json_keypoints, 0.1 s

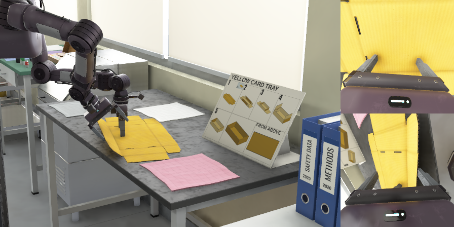R 412 -113 878, 62 6 -78, -78 -8 -63, 110. L 450 63 815, 1 0 -100, 1 -100 0, 110. Base. Camera 343 -2146 1523, 14 95 -28, 99 -14 0
{"right": {"points": [337.0, -120.2, 971.6, 462.1, -107.4, 918.6, 361.2, -117.6, 837.3]}, "left": {"points": [449.3, 63.1, 934.9, 450.7, -1.9, 814.9, 449.8, 128.0, 814.9]}, "base": [0.0, 0.0, 0.000]}

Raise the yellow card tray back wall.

{"right": {"points": [343.9, -118.4, 974.2, 469.7, -106.0, 922.7, 369.7, -115.5, 840.2]}, "left": {"points": [447.2, 63.7, 924.3, 447.0, -1.3, 804.3, 447.6, 128.7, 804.4]}}
